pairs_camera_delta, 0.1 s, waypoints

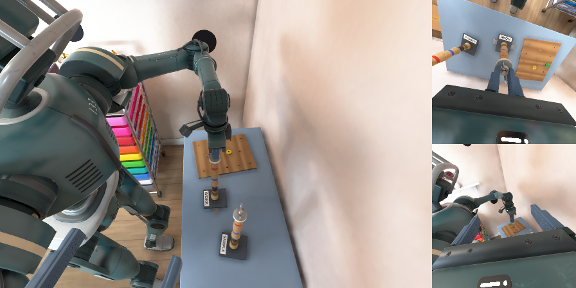R -103 122 247, 24 -70 67, 97 19 -15, 110. L -3 28 721, 0 63 77, -11 -77 63, 17. Camera 1626, 0 -63 -77

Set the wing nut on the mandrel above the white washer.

R: position x=-1 y=-1 z=+1 | L: position x=-1 y=-1 z=+0 rotation rx=+0.0 ry=-0.3 rz=-0.1 grip=+33
